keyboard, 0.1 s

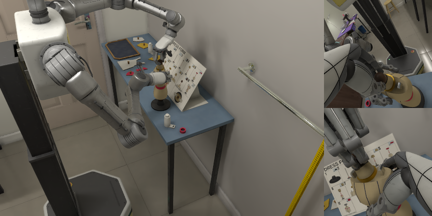R -27 888 1360, -3 50 87, 100 -1 3, 81, tips 10 0 134, 25 98 136, 7 97 135, -11 97 131. L -19 803 1368, 0 100 0, 72 1 70, 18, tips 16 -34 134, 25 -70 136, 6 -68 135, -11 -46 60. Base. Camera 1916, -1 64 77, 100 1 0

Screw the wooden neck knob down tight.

R> x8 thumb 0 2 0 index 0 -3 0 middle 0 3 0 ring 0 -3 0 L> x15
